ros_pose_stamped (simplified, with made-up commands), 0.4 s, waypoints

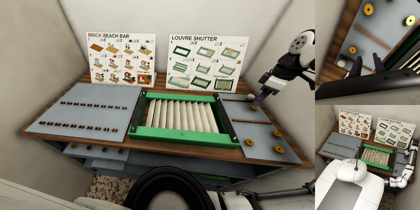R 675 -334 920, -1 1 -100, -79 61 1, 32. Base. Camera 249 18 1240, 68 16 -72, 22 -97 0
pose: {position: {x: 0.6746, y: -0.3337, z: 0.9202}, orientation: {x: 0.442, y: -0.897, z: -0.005, w: 0.002}}
gripper: {position: 0.0323}
base: {forward: 0.0000, left: 0.0000, turn_left: 0.000}

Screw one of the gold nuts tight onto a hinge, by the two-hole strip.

pose: {position: {x: 0.7136, y: -0.3802, z: 0.8932}, orientation: {x: 0.555, y: -0.832, z: 0.000, w: 0.001}}
gripper: {position: 0.0376}
base: {forward: 0.0000, left: -0.0001, turn_left: 0.000}
